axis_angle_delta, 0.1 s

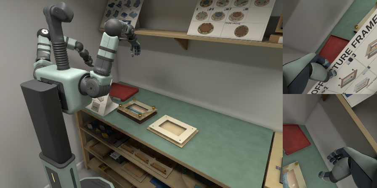R 536 -158 1324, 1 0 -100, 100 10 1, 42, tips 13 12 104, 18 66 105, 3 67 106, -10 67 102. L 480 201 1122, -20 5 -98, -96 18 21, 0, tips 13 -33 104, 18 -43 105, 5 -43 105, -11 -44 102. Base. Camera -548 -807 1617, 79 43 -43, 48 -88 -1

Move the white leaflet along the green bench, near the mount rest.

right position: -0.1 0.0 0.0; gripper: 4.2; thumb: 0.0 0.0 0.0; index: 0.0 0.0 0.0; middle: 0.0 -0.1 -0.1; ring: 0.0 0.0 0.0
left position: -2.9 0.6 1.3; rotation: 0.11 -0.04 0.99 0.1; gripper: 0.0; thumb: 0.4 -2.6 -1.3; index: -0.2 1.5 -0.7; middle: -0.1 0.8 -0.4; ring: 0.1 0.4 -0.2
